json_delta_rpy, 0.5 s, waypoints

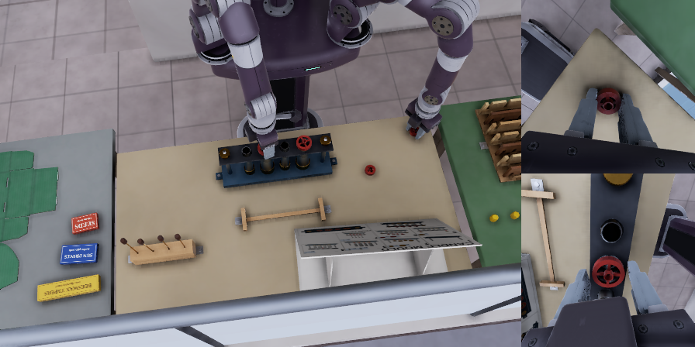R 339 -91 972, 0 0 -100, -96 -27 0, 53. L 273 391 819, 0 -1 -100, 86 51 0, 30. Base. Camera 951 -106 2162, -40 0 -91, 11 99 -5

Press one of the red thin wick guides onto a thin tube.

{"right": {"position": {"x": 32.4, "y": -43.4, "z": 30.8}, "rotation": {"roll": 0.3, "pitch": 0.2, "yaw": 0.1}, "grip": 0.41}, "left": {"position": {"x": 11.2, "y": -66.9, "z": 74.9}, "grip": 0.21}}
